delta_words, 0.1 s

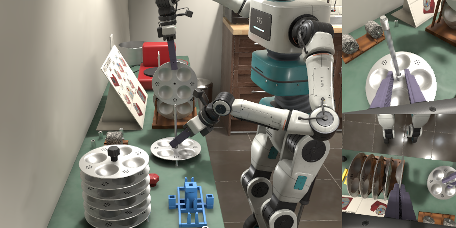R 6 436 1569, 12 99 -1, -2 -1 -100, 2. L 10 644 1318, -58 71 40, 57 0 82, 28. Base. Camera 1495, -1 38 93, 100 2 0

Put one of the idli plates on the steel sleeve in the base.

R up 33 near 1 tipnear 5 cw 1 close 2 L near 1 tipaway 0 open 13
